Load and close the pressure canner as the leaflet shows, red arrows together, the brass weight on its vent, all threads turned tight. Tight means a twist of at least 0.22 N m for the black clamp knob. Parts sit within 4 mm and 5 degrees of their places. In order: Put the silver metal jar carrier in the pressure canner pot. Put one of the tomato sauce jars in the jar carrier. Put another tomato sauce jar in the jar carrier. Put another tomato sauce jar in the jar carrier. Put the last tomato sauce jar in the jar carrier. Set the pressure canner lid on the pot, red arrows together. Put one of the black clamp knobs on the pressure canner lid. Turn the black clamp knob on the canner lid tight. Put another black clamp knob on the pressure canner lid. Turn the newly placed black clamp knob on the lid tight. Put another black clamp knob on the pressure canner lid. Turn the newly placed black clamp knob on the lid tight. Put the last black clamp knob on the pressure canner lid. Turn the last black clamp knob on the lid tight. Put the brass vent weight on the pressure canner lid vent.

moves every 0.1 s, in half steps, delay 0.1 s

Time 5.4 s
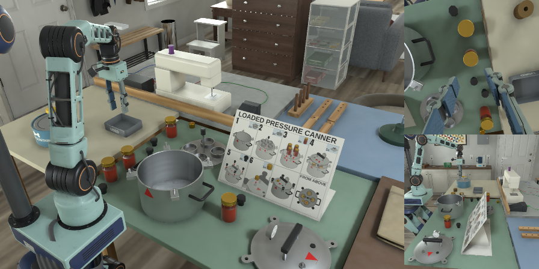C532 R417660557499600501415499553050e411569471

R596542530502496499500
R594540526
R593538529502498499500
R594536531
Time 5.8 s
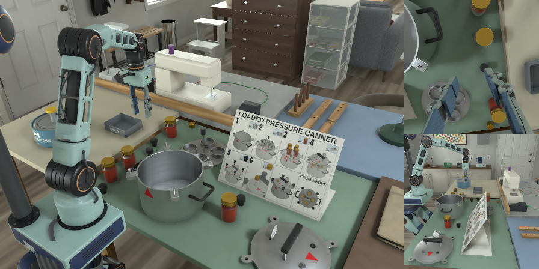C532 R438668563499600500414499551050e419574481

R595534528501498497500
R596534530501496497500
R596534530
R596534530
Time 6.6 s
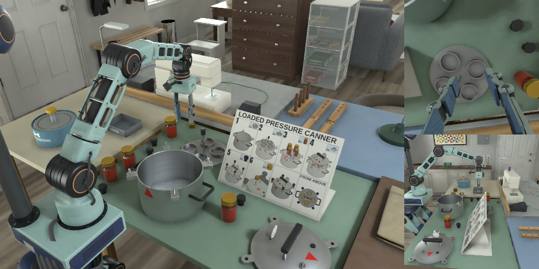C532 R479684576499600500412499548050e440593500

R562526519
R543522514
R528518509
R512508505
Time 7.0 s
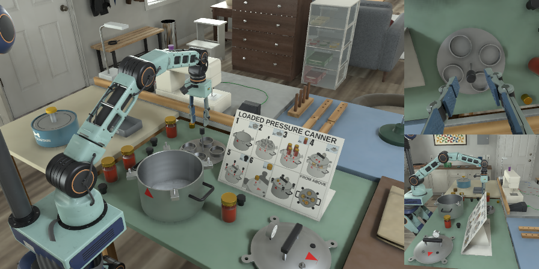C532 R493690580499600501412499548050e448605505

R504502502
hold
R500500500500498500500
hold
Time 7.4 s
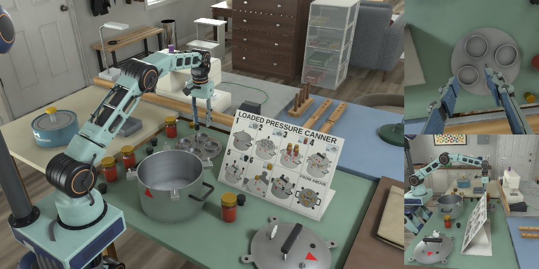C532 R495691580500600501412499548050e449607506

hold
R493500511
R485500522
R479502535
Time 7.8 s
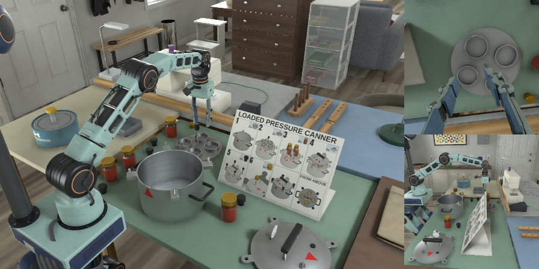C532 R495691581500600501412499547050e449607507

R478504541
R478504538499500498500
R484506528
R492518514
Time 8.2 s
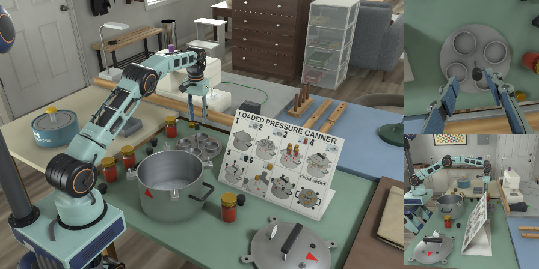C532 R490691589500600500412500547050e447613512

R499532505
R500546500
R500550500
R502542499
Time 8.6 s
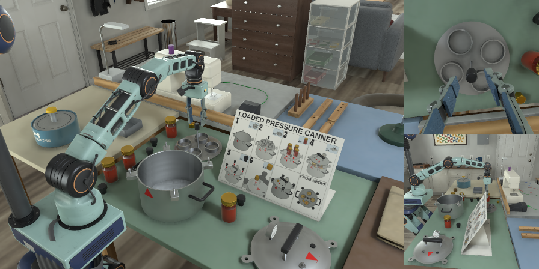C532 R489696591500600500412500547050e447616514

R500528500
R500514500
hold
R500500500
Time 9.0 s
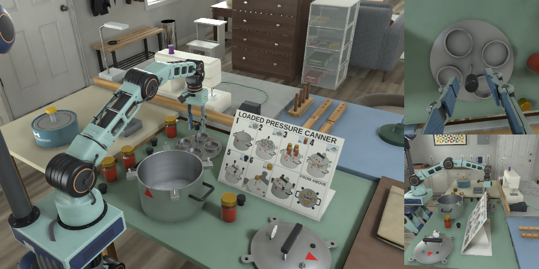C532 R489705591500600500412500547050e447618515

R499500498500500500462
R500500500
hold
hold
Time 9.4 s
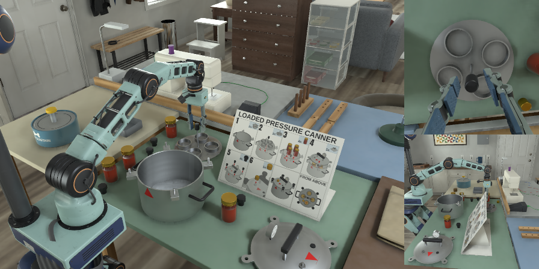C532 R489705591500600501412500547042e447618515

hold
hold
hold
hold
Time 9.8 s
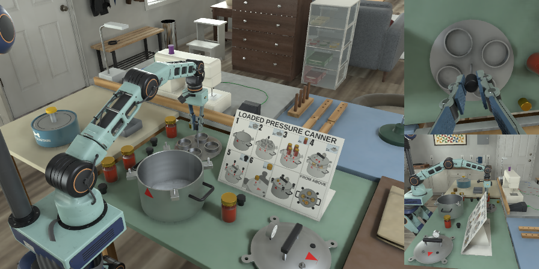C532 R489705591500600500412500547021e447618515

R500482500
R499458498
R494426494502504499500
R487406489502506499500
R481396479500506500500
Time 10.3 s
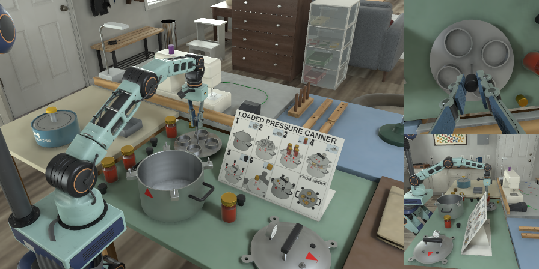C532 R489697590500600500412500548021e447615513

R476400470500508500500
R470404460500510500500
R465408451500510500500
R465414444498508501500
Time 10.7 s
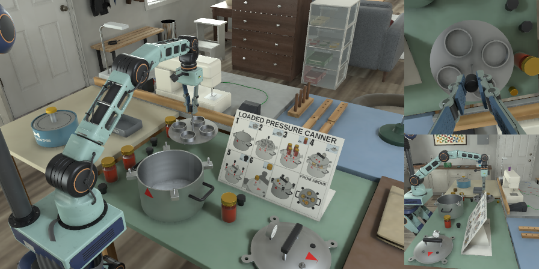C532 R483676585501600501415500553021e441600506

R467420436499510503500
R470428429501510502500
R473432421500510500500
R474438416498510501500
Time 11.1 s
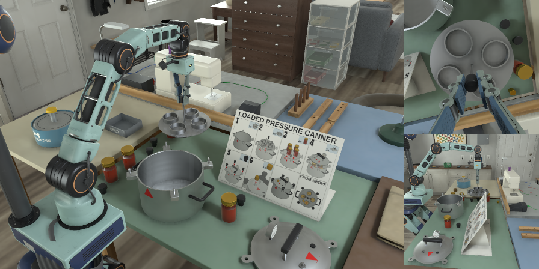C532 R476659571500600501419499559021e434585493

R478448411498510501500
R485458402498510501500
R488468400498510501500
R491480397498510501500
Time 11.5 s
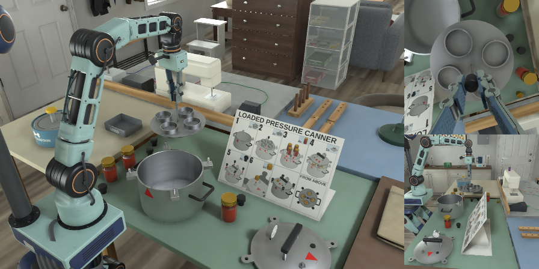C532 R471648552500600501424499565021e425573476

R491492394498510501500
R493502393498510501500
R493512400498508501500
R492522403497508499500
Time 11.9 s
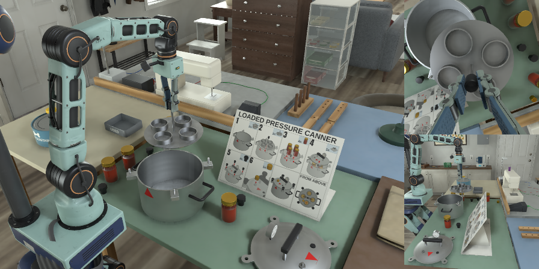C532 R469647529500600501429499570021e415567459

R491526408498508501500
R489528421498506501500
R491528441500504500500
R491526461
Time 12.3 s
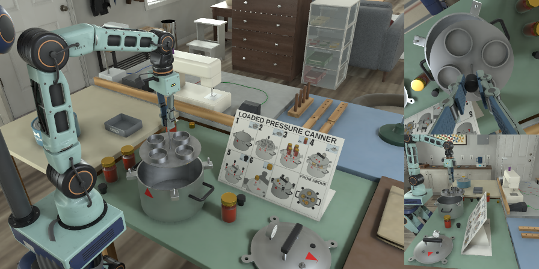C532 R467653509500600501433499574021e406565448

R493518476
R498508489
hold
hold
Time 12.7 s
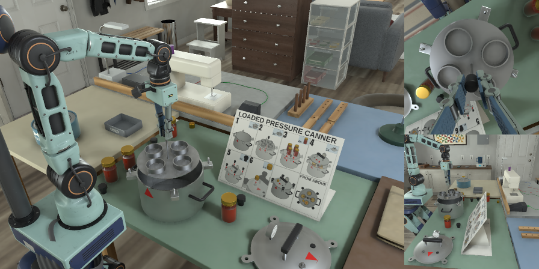C532 R465657503500600501434499575021e403565445

hold
R500516500
R502536499497500499500
R502556499
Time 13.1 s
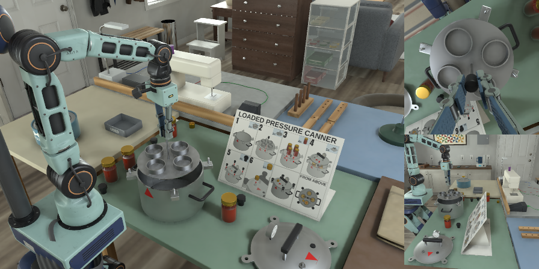C532 R466659503500600501434499575021e403565445

R500568500
R500572500
R500572500
R500572500
